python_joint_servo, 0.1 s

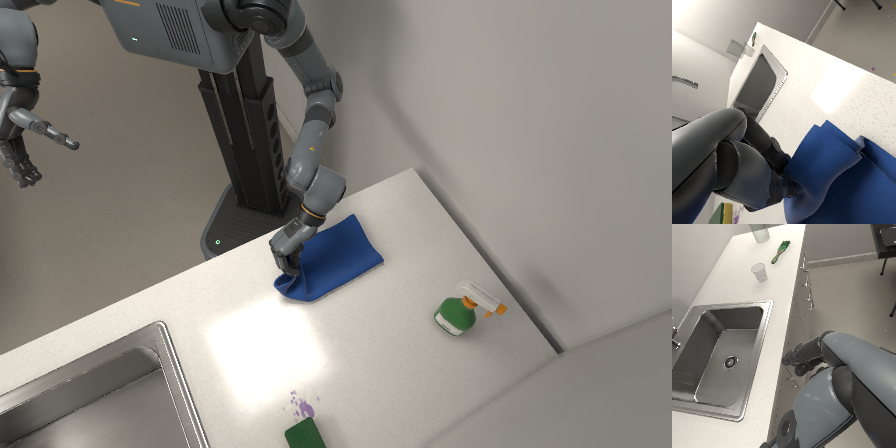R joints 45 62 -26 133 -123 90 -44, 477 -66 1264, 33 69 -65, 61 -68 -41, 96, tips 17 -13 122, 29 106 124, 6 107 125, -18 107 121. L joints -22 18 14 125 47 -66 -60, 434 375 987, 31 18 -93, -69 72 -9, 0, tips 16 -41 124, 24 -54 126, 6 -44 123, -13 -47 121. Torso joints 836. Camera 781 560 1890, -47 -11 -88, -28 96 3
right.servo_j([0.778, 1.085, -0.453, 2.318, -2.151, 1.576, -0.769])
right.gripper.move(0.096)
right.move_thumb(0.017, -0.013, 0.122)
right.move_index(0.029, 0.106, 0.124)
right.move_middle(0.006, 0.107, 0.125)
right.move_ring(-0.018, 0.107, 0.121)
left.servo_j([-0.379, 0.320, 0.250, 2.177, 0.825, -1.159, -1.054])
left.gripper.move(0.000)
left.move_thumb(0.016, -0.041, 0.124)
left.move_index(0.024, -0.054, 0.126)
left.move_middle(0.006, -0.044, 0.123)
left.move_ring(-0.013, -0.047, 0.121)
torso.move(0.836)

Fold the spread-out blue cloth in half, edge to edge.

right.servo_j([0.780, 1.084, -0.454, 2.318, -2.151, 1.578, -0.769])
left.servo_j([-0.393, 0.321, 0.279, 2.195, 0.852, -1.173, -1.060])
left.move_thumb(0.022, -0.078, 0.104)
left.move_index(0.022, -0.029, 0.114)
left.move_middle(0.006, -0.037, 0.119)
